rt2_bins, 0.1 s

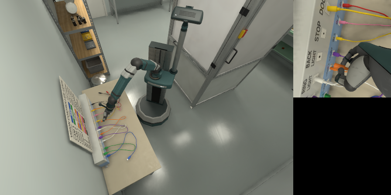R 708 -285 155, 91 1 -41, -37 -40 -84, 0, tips 18 37 106, 19 60 107, 6 45 62. Base. Camera 1023 223 1283, -51 -17 -84, -32 95 1

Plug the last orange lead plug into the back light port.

0 131 124 126 129 128 127 255 128 128 128 128 128 128 128 128 128 128 128 128
